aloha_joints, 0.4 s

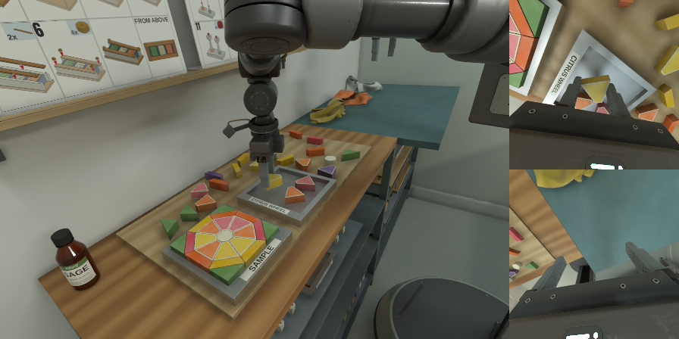R joints 127 27 -121 96 -75 31 154, 546 -252 274, 0 0 -100, 0 -100 0, 110. L joints 110 61 -126 109 -69 3 -8, 452 449 74, 1 0 -100, 58 -81 0, 46. Torso joints 731. Base. Camera -9 827 420, 71 -52 -47, -63 -77 -10
[1.916, 1.056, -2.207, 1.905, -1.200, 0.046, -0.147, 0.42, 2.217, 0.474, -2.113, 1.669, -1.301, 0.543, 2.683, 1.00, 0.731, 0.000, 0.000, 0.000]

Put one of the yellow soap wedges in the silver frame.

[1.897, 1.055, -2.208, 1.893, -1.185, 0.037, -0.157, 0.39, 2.217, 0.474, -2.114, 1.668, -1.301, 0.543, 2.682, 1.00, 0.731, 0.000, 0.000, 0.000]
